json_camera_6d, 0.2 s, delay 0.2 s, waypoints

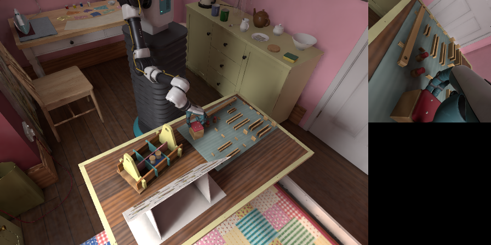R 64 4 1185, 8 83 56, 91 -29 30, 52, tips 17 10 125, 21 77 125, 5 78 125, -10 40 66, -22 39 60. Base. Camera 966, 3 -67 -74
{"arm": {"position": [0.064, 0.004, 1.185], "rotation": [-0.415, -0.482, 0.772, 0.906, -0.295, 0.303], "gripper": 0.052, "thumb": [0.017, 0.010, 0.125], "index": [0.021, 0.077, 0.125], "middle": [0.005, 0.078, 0.125], "ring": [-0.010, 0.040, 0.066], "little": [-0.022, 0.039, 0.060]}, "base": [0.000, 0.000, 0.000]}

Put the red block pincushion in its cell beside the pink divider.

{"arm": {"position": [0.065, -0.021, 1.158], "rotation": [-0.415, -0.482, 0.772, 0.906, -0.296, 0.303], "gripper": 0.037, "thumb": [0.017, 0.019, 0.124], "index": [0.020, 0.078, 0.126], "middle": [0.004, 0.080, 0.126], "ring": [-0.010, 0.040, 0.066], "little": [-0.021, 0.039, 0.059]}, "base": [0.000, 0.000, 0.000]}
